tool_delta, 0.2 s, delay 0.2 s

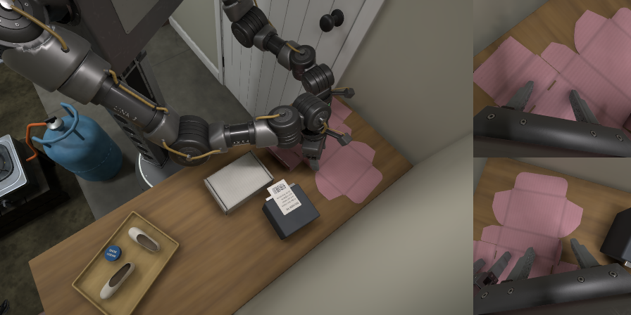R 269 691 323, 37 92 -16, -38 0 -92, 70. L 332 750 481, 40 91 -14, -33 0 -94, 71. Base. Camera 767, 2 91 42, 100 -2 0

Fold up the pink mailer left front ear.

R516510508506500485500 L482512504507498483499 B500500500
